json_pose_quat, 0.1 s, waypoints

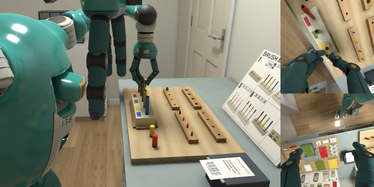R 321 -354 373, 0 0 -100, 0 100 0, 126, tips 0 -75 146, 12 74 147, -12 74 147. L 362 228 176, 0 0 -100, 93 -38 0, 9, tips 0 11 145, 12 -11 145, -12 -18 146. Base. Camera 378 -688 493, -3 93 -37, 100 4 1
{"right": {"position": [0.321, -0.354, 0.373], "rotation": [0.000, -0.001, -1.000, -0.001], "gripper": 0.126, "thumb": [0.000, -0.075, 0.146], "index": [0.012, 0.074, 0.147], "middle": [-0.012, 0.074, 0.147]}, "left": {"position": [0.362, 0.228, 0.176], "rotation": [0.002, 0.830, 0.558, 0.000], "gripper": 0.009, "thumb": [0.000, 0.011, 0.145], "index": [0.012, -0.011, 0.145], "middle": [-0.012, -0.018, 0.146]}, "base": [0.000, 0.000, 0.000]}

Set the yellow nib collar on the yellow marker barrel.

{"right": {"position": [0.321, -0.354, 0.374]}, "left": {"position": [0.362, 0.228, 0.174], "rotation": [0.000, 0.833, 0.553, 0.002], "gripper": 0.005, "thumb": [0.000, 0.010, 0.144], "index": [0.012, -0.008, 0.144], "middle": [-0.012, -0.017, 0.147]}, "base": [-0.001, 0.000, 0.000]}
